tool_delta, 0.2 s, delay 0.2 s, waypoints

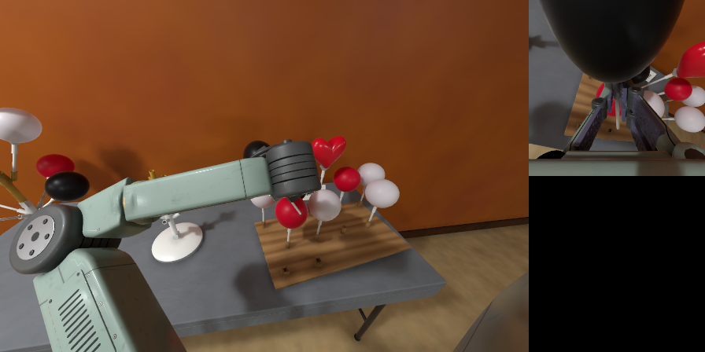R 43 280 409, 1 63 77, 81 -46 37, 9. Base. Camera 643, 0 52 85, 100 0 0

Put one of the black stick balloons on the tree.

R560408491509500491491 B500500500
